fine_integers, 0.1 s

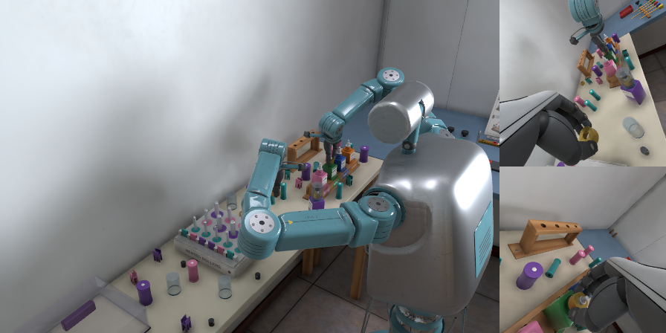R 476 -234 920, 0 0 -100, 29 -96 0, 19, tips 14 29 123, 24 63 124, 6 63 125. L 461 154 992, 0 0 -100, -61 80 0, 19, tips 16 -29 124, 23 -63 125, 6 -63 125. Base. Camera -221 1149 1784, 53 -68 -50, -79 -61 -2
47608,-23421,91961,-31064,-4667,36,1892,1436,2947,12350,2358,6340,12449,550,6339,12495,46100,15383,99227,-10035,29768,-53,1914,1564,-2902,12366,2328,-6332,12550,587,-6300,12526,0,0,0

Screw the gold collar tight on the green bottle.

47632,-23409,92034,-31404,524,34,419,1624,5257,11544,2184,5236,12088,534,5059,11933,46115,15386,99219,-10035,29773,-66,448,1564,-5002,11666,2140,-5071,12151,587,-5200,12026,-4,12,0
